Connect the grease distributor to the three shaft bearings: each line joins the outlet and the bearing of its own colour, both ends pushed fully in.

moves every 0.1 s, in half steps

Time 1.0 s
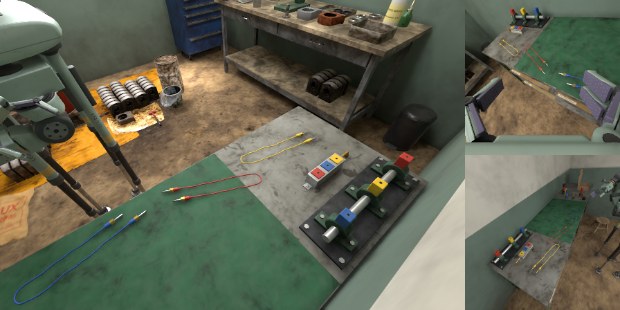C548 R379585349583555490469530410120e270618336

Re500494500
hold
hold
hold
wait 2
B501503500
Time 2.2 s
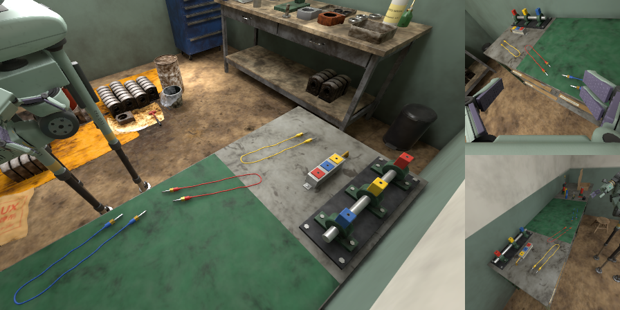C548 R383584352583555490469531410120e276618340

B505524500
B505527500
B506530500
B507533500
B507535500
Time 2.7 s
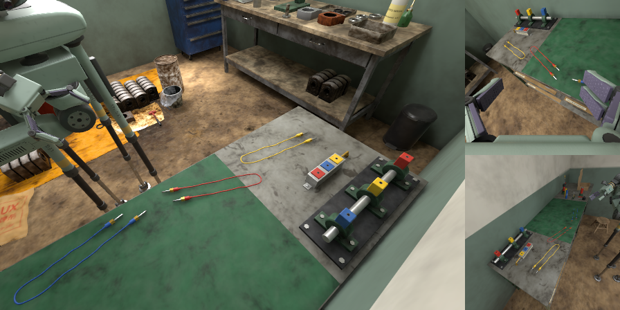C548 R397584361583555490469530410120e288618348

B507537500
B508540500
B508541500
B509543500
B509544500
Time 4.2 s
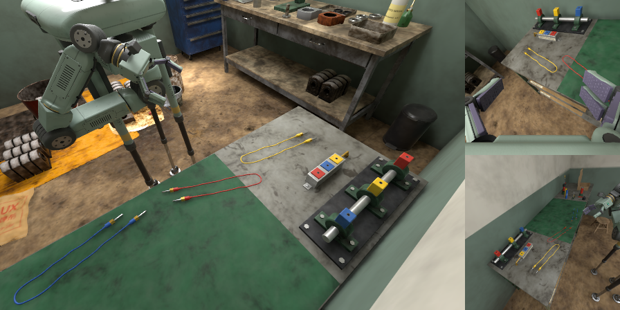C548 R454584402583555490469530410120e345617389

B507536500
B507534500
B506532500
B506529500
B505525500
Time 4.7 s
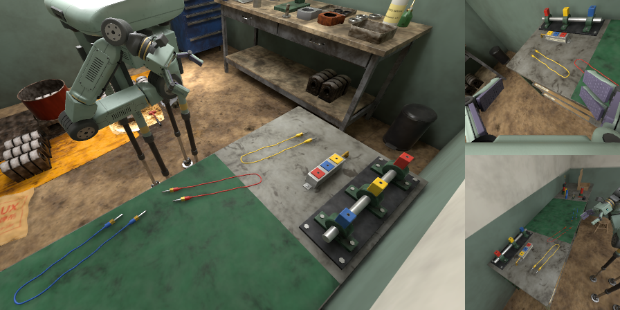C548 R469584412583555490469530410120e360617399

B504522500
B504519500
B503515500
B502511500
B502508500
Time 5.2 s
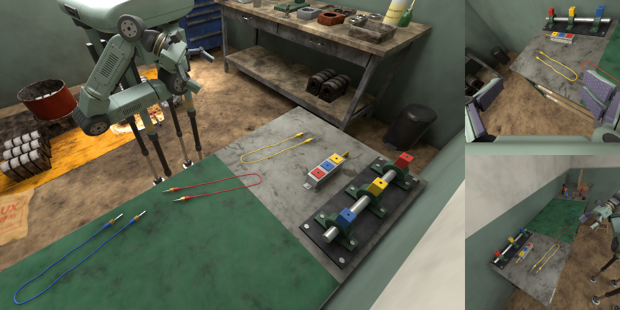C548 R477584418583555490469530410120e368617405

B501505500
hold
hold
hold
hold
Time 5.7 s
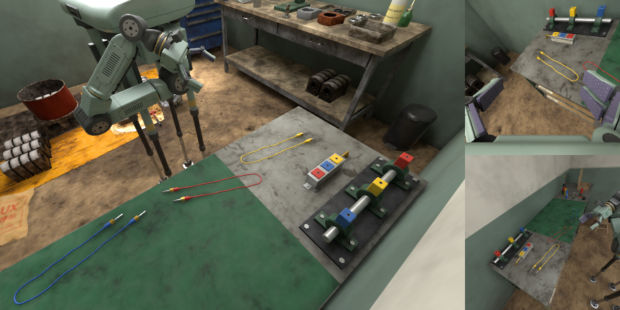C548 R478584418583555490469530410120e369617405

hold
hold
R520498492496500502460
R544496481493500503460
R576496469489500505460
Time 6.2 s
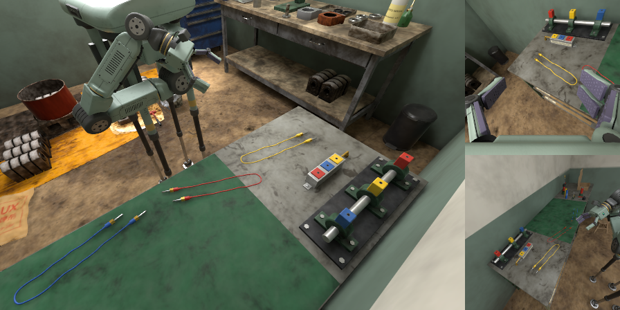C548 R484584416582556488468527409110e371614403

R592498455484502506460
R557504435473502511460
R506512418463502519460
R466520410461500527460
R446528411462500535460
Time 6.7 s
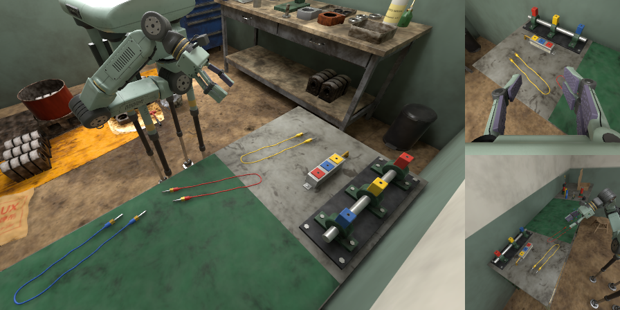C548 R490587396571564472467495406065e377603398

R435538417469498544460
R434542423475498548500
R434546430481494550500
R431550433487492552500
R432554436495490552500e487468520
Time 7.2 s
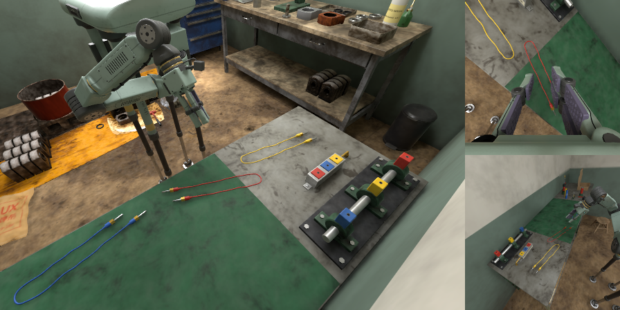C548 R473599377541583462482466408030e373600403

R432558440501486553500e486448529
R431564445509484552500e488438533
R434568447514482548500e499456516
R438576452520480542500e506468506
R445580456525478535500e511478498
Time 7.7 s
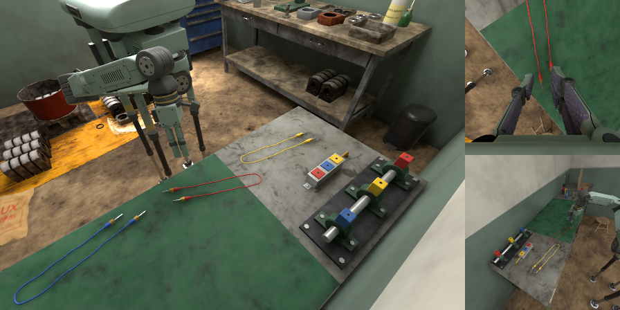C548 R456618362507597477512477403030e372588408

R447590460528474530500e514502486
R457594467528474523500e514510483
R467596471523476515500e512508486
R478584478514482507500e501518491
R489562488506490502500
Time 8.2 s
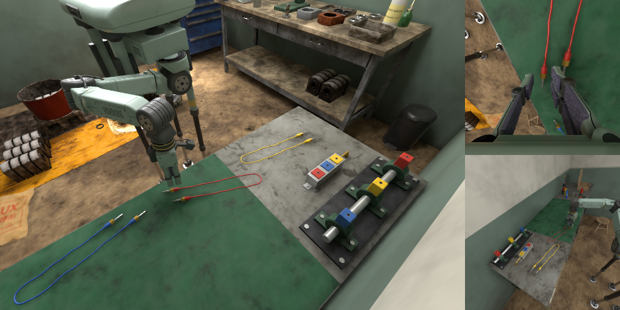C548 R447640355494600497533499405030e375590404

R496540495502496501500
R500520500
hold
hold
hold
R502514497
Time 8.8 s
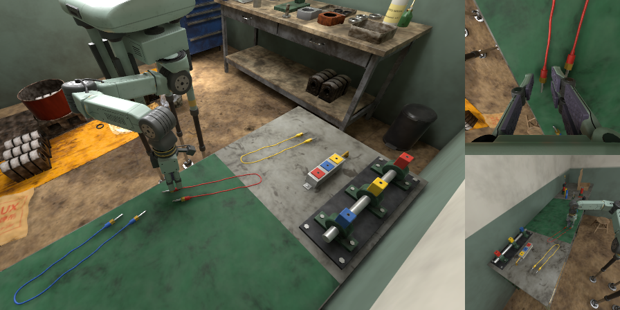C548 R446646354493600498534500406030e374593404

R503528495
R502534497
R501532498
R500526500
R499522502
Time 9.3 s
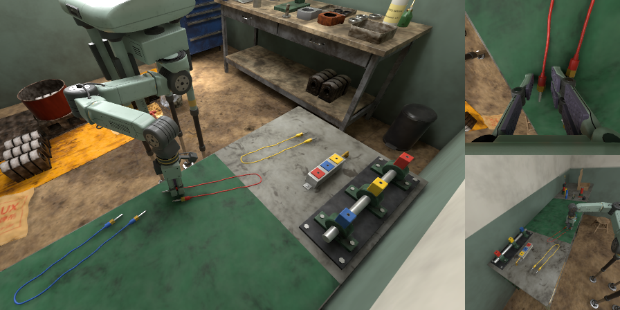C548 R447653354493600498534500406030e374597403

R500512500
R500508500500500500470
hold
hold
hold
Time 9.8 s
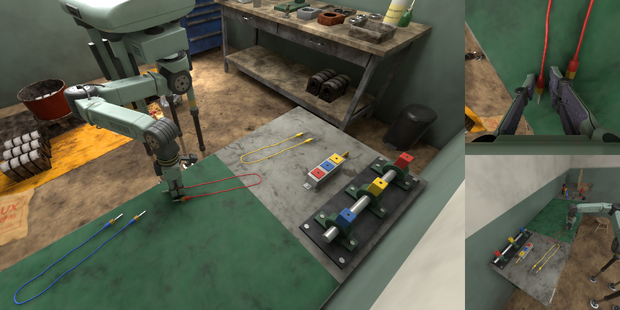C548 R447654353495600496534499406020e374597403

hold
hold
hold
hold
R499502502
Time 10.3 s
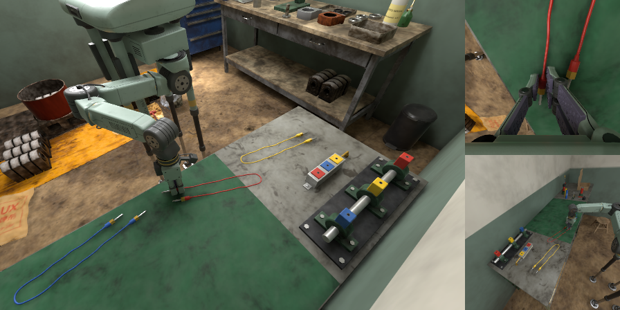C548 R447654353494600497534499406012e374597403

R499490502
R499474502
R500456500
R500452500
R500468500
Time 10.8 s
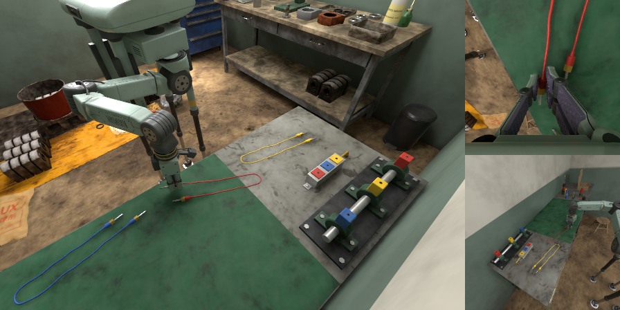C548 R447647354494600497534500406012e374594403

hold
hold
hold
R504478501498504499500
R515456503495512497500
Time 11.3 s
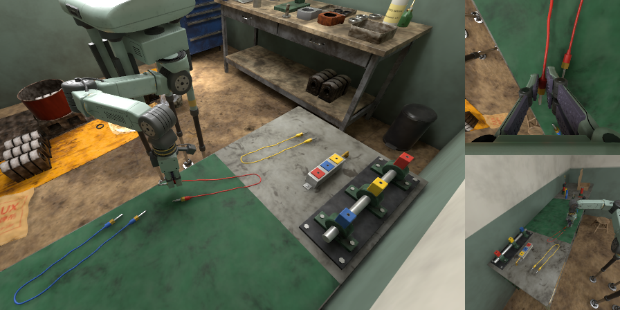C548 R447642354494600497532499405012e375592403

R538438504484524485500
R559436505473532475500
R574440508466536468500
R581452508464534467500
R588460508462534463500
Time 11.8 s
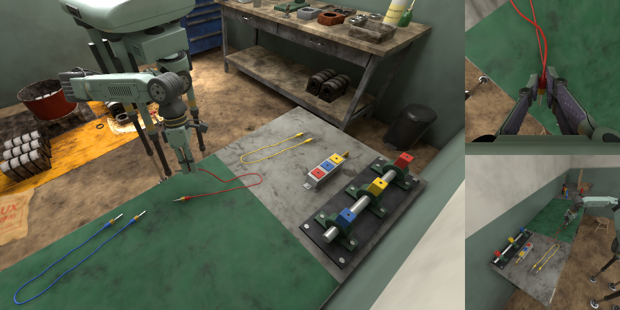C548 R463628355511595472503472404012e374586407

R593466508463534461500
R597472509465532462500
R604476509466532461500e540484472
R609480510470530461500e559490455
R610482508474530463500e583512433
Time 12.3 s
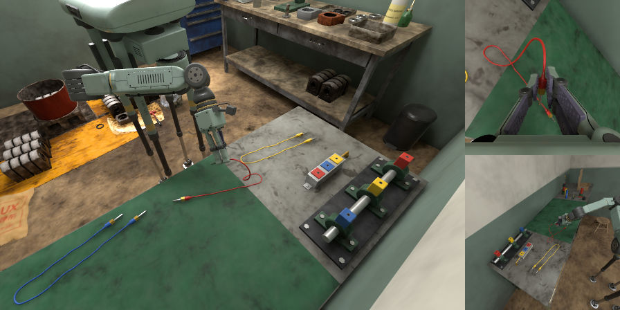C548 R493620358528572436458450425012e383582401

R614484508478530464500e609512426
R620488510484532466500e628496433
R623490509492530468500
R626492509498530470500
R627496507494530470500
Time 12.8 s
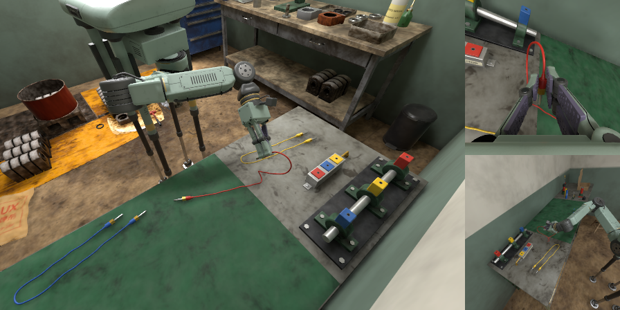C548 R526617360527556422425461446012e418581385

R620504507487528470500
R614508508475524465500
R610514508467522464500e642512510
R601522507459520464500e640518521
R594526507457518464500e636524530
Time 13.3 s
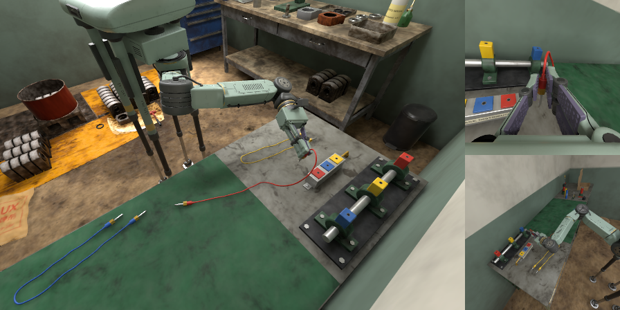C548 R556620363522524405406478473012e458584385

R585536506462514467500e625522539
R572544504472510474500e609516546
R542540501486506486500e569506536
R520532499496502495500e534506518
R503518495
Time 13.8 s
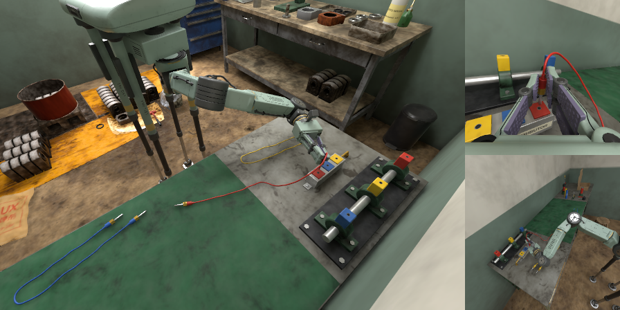C548 R569629364518504402402490481012e482588394

R498508496
hold
hold
hold
hold
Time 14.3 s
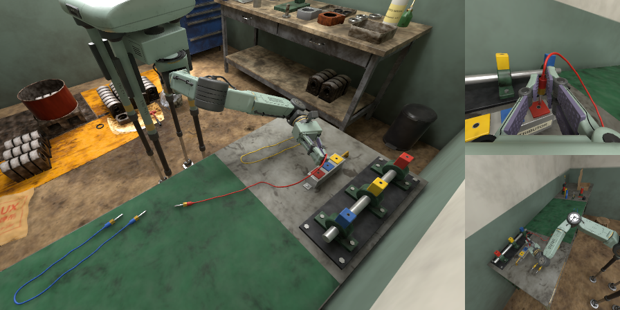C548 R569630364518504402402489481012e482589394

hold
hold
hold
R501506496
R502514494498500499500
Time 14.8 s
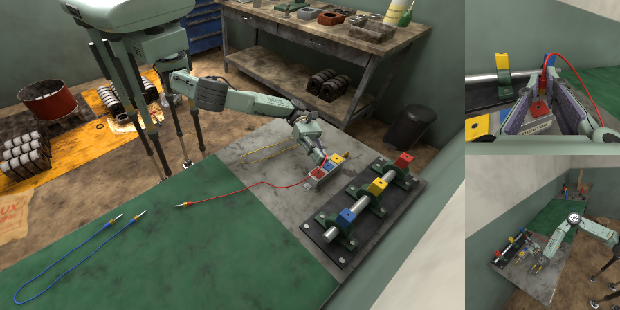C548 R569631363518504402402489482012e482589394

R503516495e507502504
R503514499e509496508
R502516501e509494508
R499524502e510500507
R500528500e509508504
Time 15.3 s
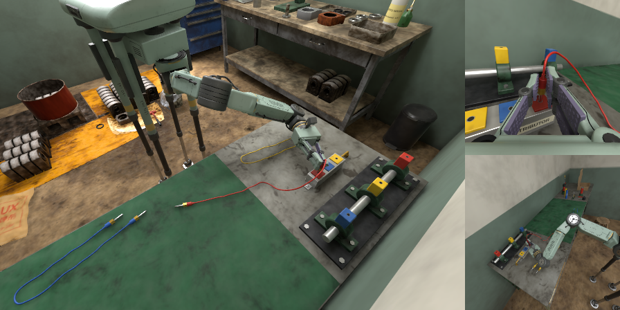C548 R569635363518503402402490481012e484589396

R500528500502500501500
R501536498506500502500
R499536497
R499544497508500503500
R501550498
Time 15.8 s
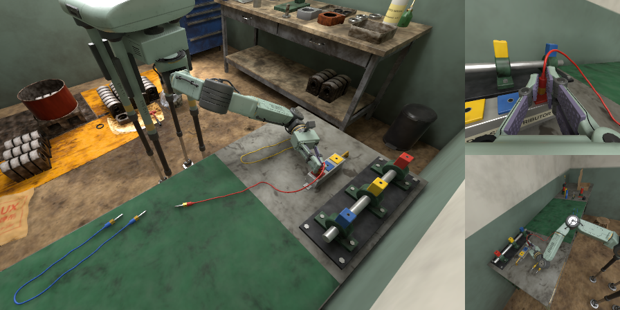C548 R569640363518503402402491482013e485592396

R501536498508500503500
R499526497
R499510497505500503500
R500496500502500504500
R500492500
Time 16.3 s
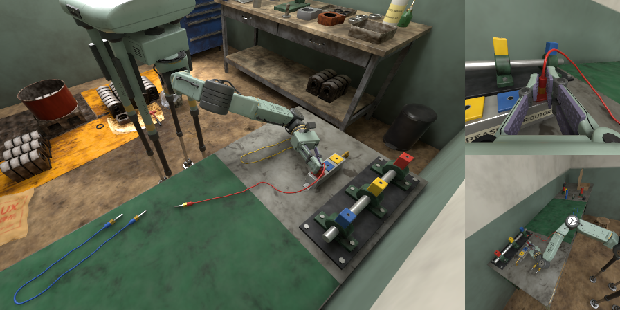C548 R569641363518505402402490482012e485592396

R498492499500500500500
hold
hold
R500492500498500499517
hold
hold
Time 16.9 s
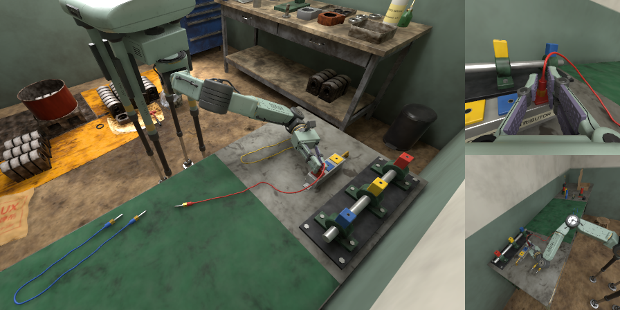C548 R569639363518504402402490482019e485591396

R500506500499500502500
R500504500
hold
R498496511
R493492529502500501500
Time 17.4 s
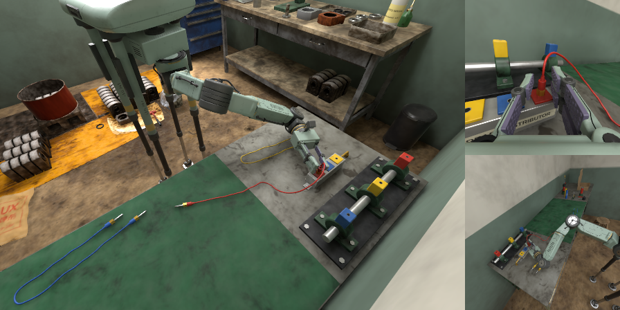C548 R569639363518504402402490482030e485591396

R485478541512496510500
R472462542529490524500
R461454530542486535500
R456458516548484539500e401452468
R446466502546480540500e391500452
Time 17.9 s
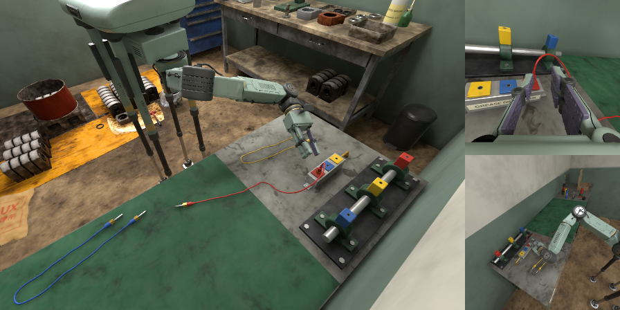C548 R562631372522529407407477470030e470579392

R430468490540474541500e378522448
R413470479527468542500e369518459
R396474472512464539500e362520469
R386484466507464536500e352512484
R382492461510466535500e353502501
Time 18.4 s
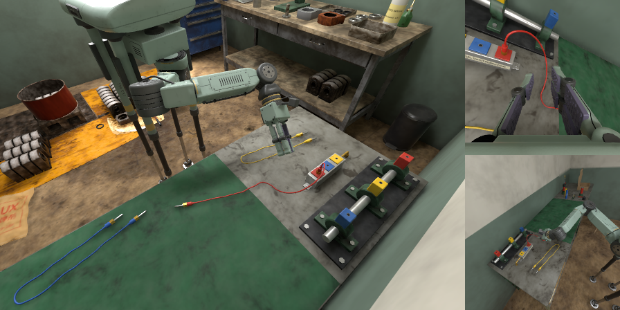C548 R537623367528562426436455438030e435583382

R385496460517468535500e363500515
R389500461523470537500e380508519
R389504458526468537500
R392508460530470534500
R394514461531470533500
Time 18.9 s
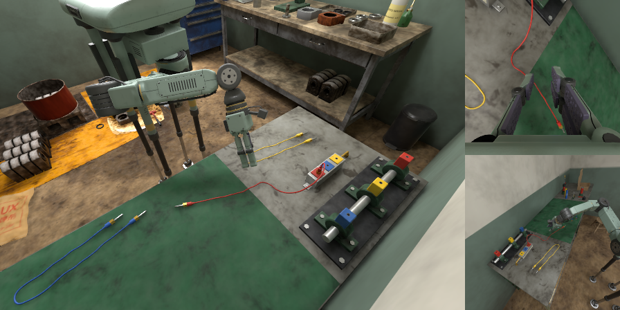C548 R508623356523583449473455415030e404585387

R391518459533470534500
R395522459533470534500
R397528460533468534500
R395536459532468531500e480506508
R397542460530468527500
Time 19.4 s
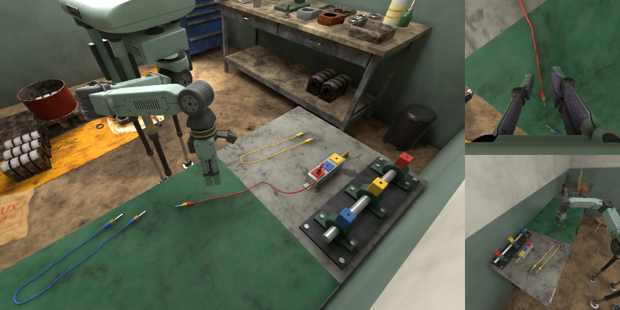C548 R479630346506598482510482402030e394589391

R406550464525470524500
R425560472518472519500
R450558481511478512500
R471546490506488506500
R489528495501496503500
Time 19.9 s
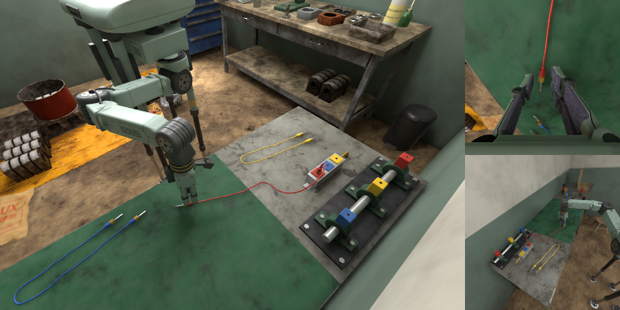C548 R461644339494600498533500406030e391595391

hold
hold
hold
hold
hold
R499516502
